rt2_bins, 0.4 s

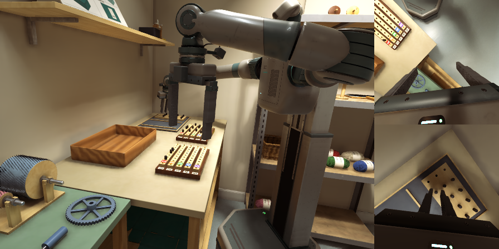R 586 -770 852, 9 -23 -97, -92 -38 0, 25. L 603 458 1066, 0 0 -100, -50 87 0, 128. Base. Camera 708 1022 1229, -17 -95 -26, -99 16 5

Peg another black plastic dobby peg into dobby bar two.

0 127 128 121 128 128 128 205 128 128 128 128 128 128 0 128 128 128
